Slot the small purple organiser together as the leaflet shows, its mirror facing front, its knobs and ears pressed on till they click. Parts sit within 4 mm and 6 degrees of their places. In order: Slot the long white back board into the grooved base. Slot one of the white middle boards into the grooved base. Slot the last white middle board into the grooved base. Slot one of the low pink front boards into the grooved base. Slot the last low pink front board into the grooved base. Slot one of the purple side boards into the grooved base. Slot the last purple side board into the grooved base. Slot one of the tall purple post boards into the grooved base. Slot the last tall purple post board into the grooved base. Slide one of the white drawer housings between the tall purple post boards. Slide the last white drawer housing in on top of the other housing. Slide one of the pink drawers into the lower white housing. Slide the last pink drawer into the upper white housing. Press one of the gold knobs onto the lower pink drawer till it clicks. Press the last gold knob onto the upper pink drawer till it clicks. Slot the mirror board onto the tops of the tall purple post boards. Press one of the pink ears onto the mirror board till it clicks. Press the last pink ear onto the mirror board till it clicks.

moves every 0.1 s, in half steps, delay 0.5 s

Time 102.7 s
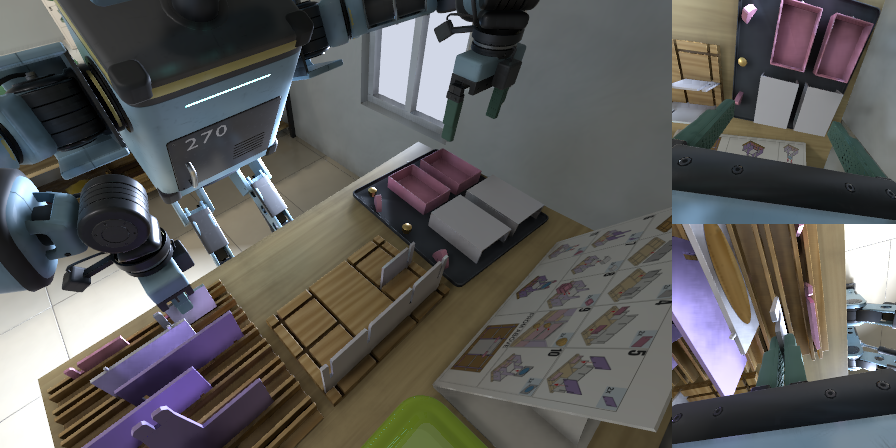C548 R435622320500600500434500575004e367553291 L557585385500600499581500559110e561546461

R530500513e537488499
R531502517502498499500e545460506
R532500516e557408522
R561500504500502500500e582412528
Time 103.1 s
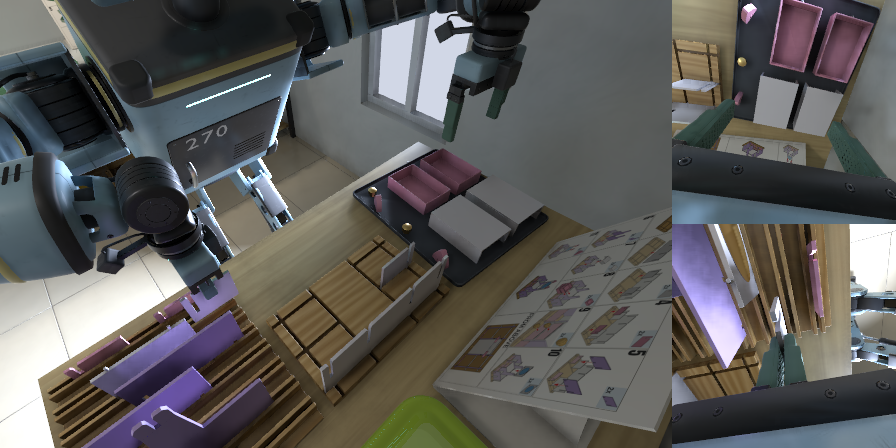C548 R443621323499600500434500575004e377552290 L557585384500600499581500559110e561546461

R599500495e601458524
R618502473
R616502447499500498500
R601502431
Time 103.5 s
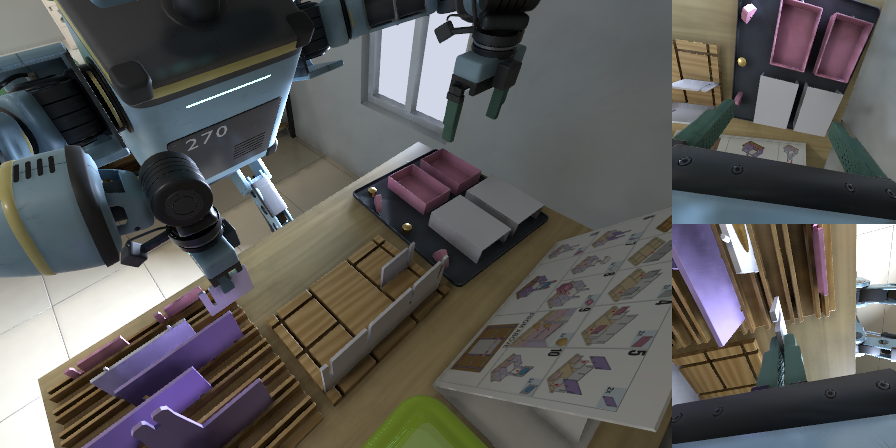C548 R450621327500600501433499574004e387542292 L557585384500600499581500559110e561546461

R582502430
R556508448
R530516470
R510514487
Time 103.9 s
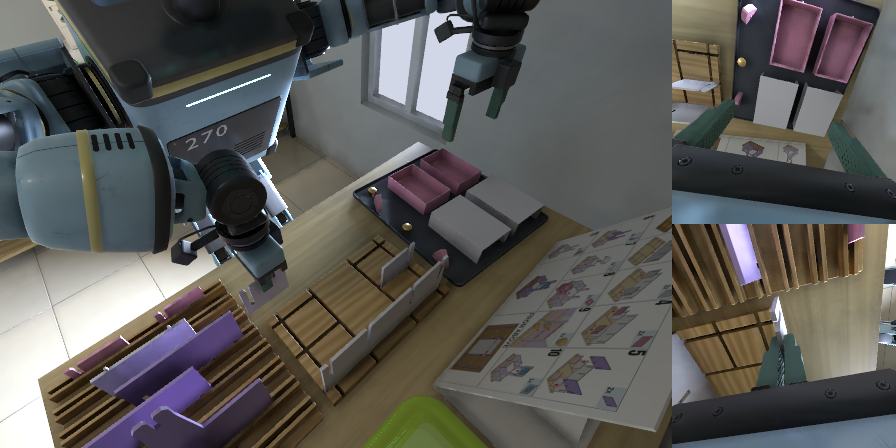C548 R471621323499600500434499575004e407539296 L557585385500600499581500559110e561546461

hold
hold
R500500500
hold
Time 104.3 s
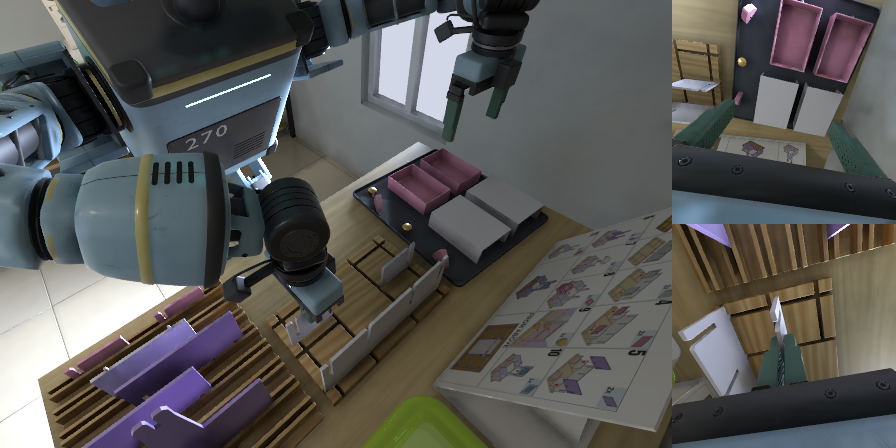C548 R486622310500600500434500575004e416544297 L557585384500600499581500559110e561546461

R500504500
R501506502
R501508502
R500510500
R500512500
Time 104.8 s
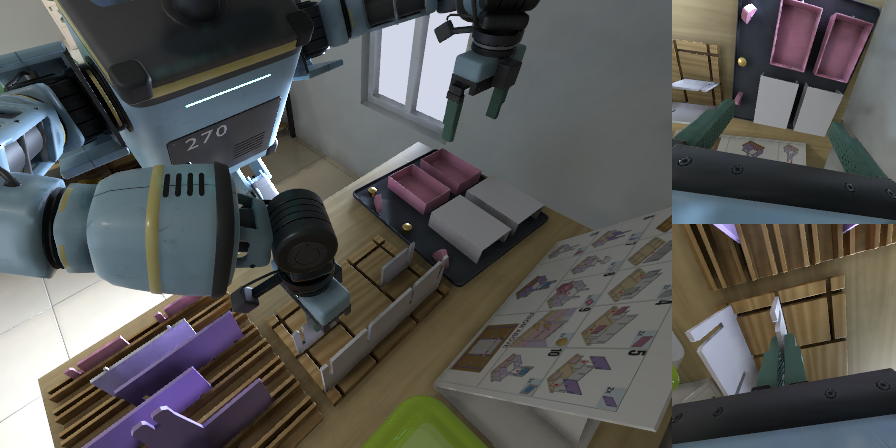C548 R487623309500600500434500575004e416544297 L557585385500600499581500559110e561546461

R500512500
R500512500
R500512500
R500510500
